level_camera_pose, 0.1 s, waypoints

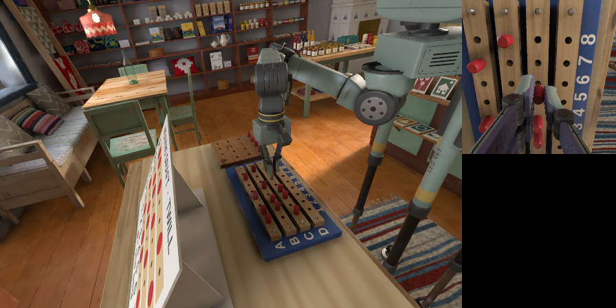R 76 381 505, 0 100 0, 96 0 27, 10. Base. Camera 472, -6 54 84, 99 11 0
R519595376500600500596500527010 B500500500

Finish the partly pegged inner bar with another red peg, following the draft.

R519595376500600500596500528000
